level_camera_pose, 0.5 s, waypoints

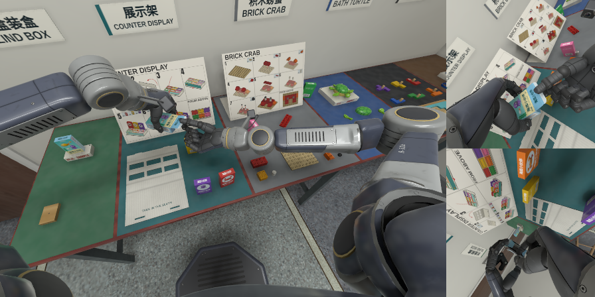R -120 362 360, -87 -41 26, -39 91 14, 0, tips 15 39 124, 16 55 125, 6 44 73, -10 40 65, -21 39 58. L -178 371 379, -6 100 6, -28 4 -96, 51, tips 15 -13 124, 23 -80 125, 6 -80 126, -10 -43 56, -22 -42 51. Base. Camera 613, 0 81 59, 100 0 0
R470591340413459526461591514000t500500500i500500500m500500500r500500500l500500500 L456593345494600506472504404051t500500500i500500500m500500500r500500500l500500500 B500500500

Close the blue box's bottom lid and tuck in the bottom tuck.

R469589340419446523449584517000t500502500i500497499m500500498r500500498l500501498 L456593345494600506472504404037t501485498i499508499m500508498r500501500
